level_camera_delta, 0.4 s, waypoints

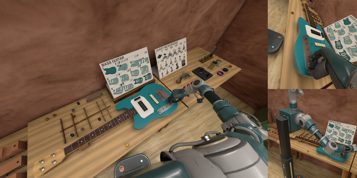R 318 696 400, 0 100 1, -100 0 6, 26, tips 15 26 125, 24 67 125, 6 67 125, -10 40 66, -22 39 59. Base. Head -17 53. Camera 769, 0 80 60, 100 0 0

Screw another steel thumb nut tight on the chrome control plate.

R499499502500412500489t500506500i500495500m500496500r500500500l500500500 B500500500 E499500
